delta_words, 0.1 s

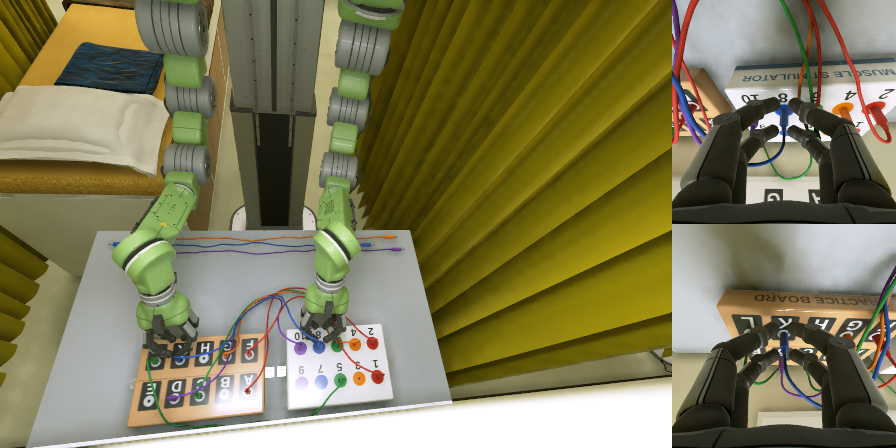R -227 772 141, 8 91 -41, 98 -1 18, 8, tips 18 -12 147, 18 12 146, -18 13 146, -18 -13 147. L 86 754 176, 0 91 -43, 100 0 1, 8, tips 18 12 147, 18 -12 147, -18 -13 147, -18 12 146. Base. Camera 851, 14 84 53, 99 -16 0

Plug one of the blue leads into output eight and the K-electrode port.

R left 3 up 22 away 13 tipleft 1 open 1t500500500i500500500m500499500r500501500 L right 1 up 24 away 15 tipaway 1 open 1t500500500i500499500m500501500r500503501
